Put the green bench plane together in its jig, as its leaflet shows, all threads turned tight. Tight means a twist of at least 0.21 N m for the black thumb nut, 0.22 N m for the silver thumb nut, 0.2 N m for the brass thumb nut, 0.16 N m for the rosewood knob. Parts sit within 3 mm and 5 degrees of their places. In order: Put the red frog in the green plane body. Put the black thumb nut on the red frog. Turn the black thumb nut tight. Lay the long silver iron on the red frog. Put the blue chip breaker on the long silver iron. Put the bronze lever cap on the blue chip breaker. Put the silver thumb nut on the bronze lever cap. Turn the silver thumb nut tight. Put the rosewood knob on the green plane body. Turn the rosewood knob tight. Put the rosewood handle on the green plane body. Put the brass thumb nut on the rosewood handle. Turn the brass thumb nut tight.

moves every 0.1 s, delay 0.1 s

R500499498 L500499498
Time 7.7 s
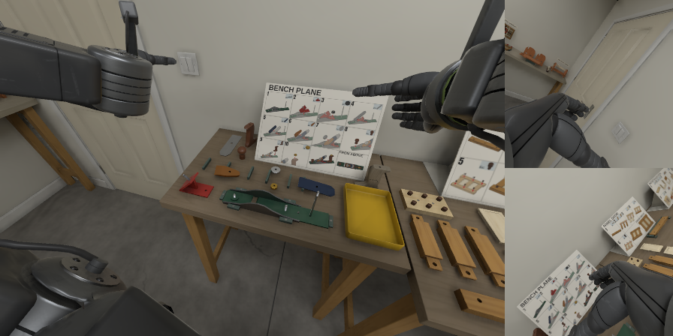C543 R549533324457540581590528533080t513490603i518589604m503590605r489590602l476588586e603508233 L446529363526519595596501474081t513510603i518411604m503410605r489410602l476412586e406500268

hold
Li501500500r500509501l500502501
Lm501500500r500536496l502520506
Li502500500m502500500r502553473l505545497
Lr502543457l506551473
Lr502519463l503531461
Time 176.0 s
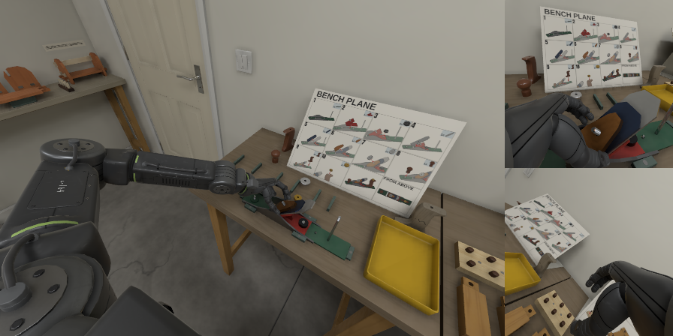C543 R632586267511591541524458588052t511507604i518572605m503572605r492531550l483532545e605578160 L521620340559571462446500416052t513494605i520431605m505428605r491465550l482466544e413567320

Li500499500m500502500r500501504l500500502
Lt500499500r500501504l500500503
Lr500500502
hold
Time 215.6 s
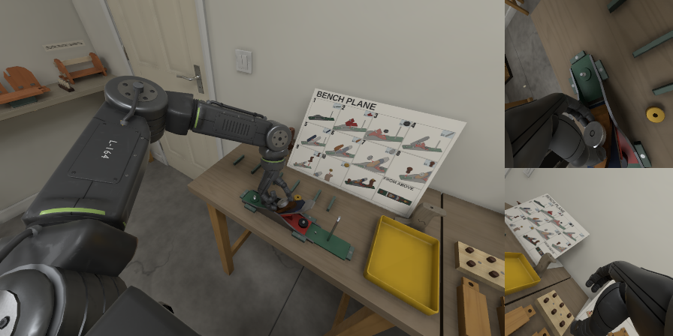C543 R632586267511591541524458588052t511507604i518572605m503572605r492531550l483532545e605578160 L521617340558571460580442514039t512487605i520435606m505434606r492466555l482467550e450543332

hold
hold
hold
hold
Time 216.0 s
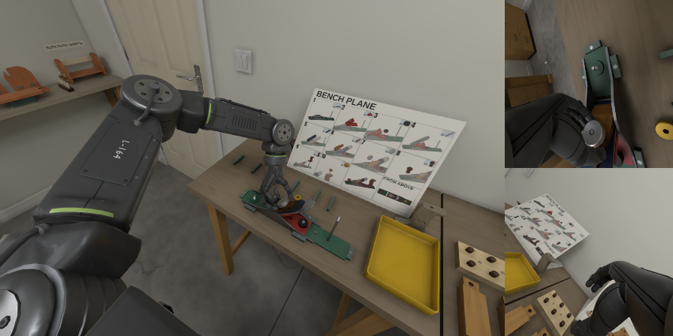C543 R632586267511591541524458587052t511507604i518572605m503572605r492531550l483532545e605578160 L521617340558571460581448526039t512487605i520435606m505434606r492466555l482467550e453543332

hold
hold
L498500499
L498501500
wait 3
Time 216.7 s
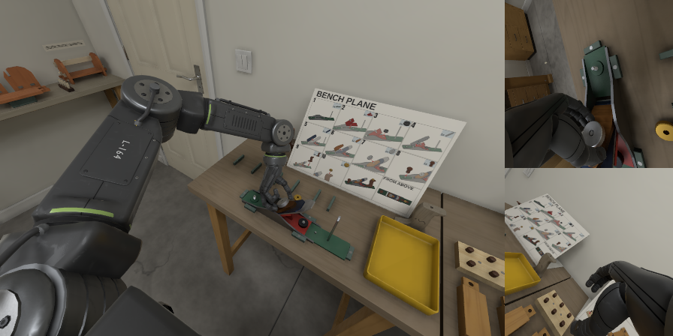C543 R632586267511591541524458587052t511507604i518572605m503572605r492531550l483532545e605578160 L521617340558571460581447526039t512487605i520435606m505434606r492466555l482467550e453543332

L499499499501501500500t500497500i500504500m500503500
Lt500495500i500506500m500506500
L499499499501501499500i500506500
L499499499501501499500t500496500i500502500m500506500
L499499500501501499500t500501500m501503500
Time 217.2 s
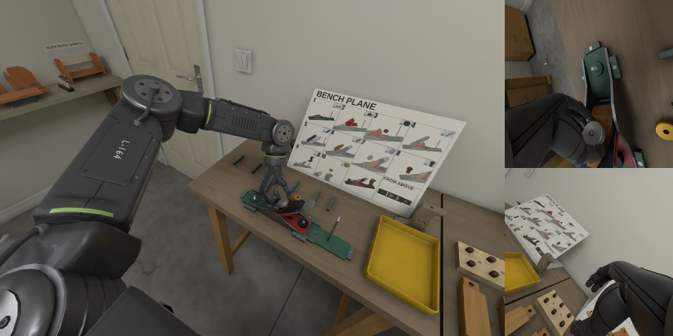C543 R632586267511591541524458587052t511507604i518572605m503572605r492531550l483532545e605578160 L521617340558571460581447524032t512483605i520439606m505439606r492466555l482467550e453543332

L499499500503503498500t501492498i499507498m500504498l500500499
L499499500510513493500t501483496i499511497m500508497r500500498l500500498e494492498
L499499500519523486500t501482496l501500498
L499499499526532482500i499510498m500508497r500500497l501500498
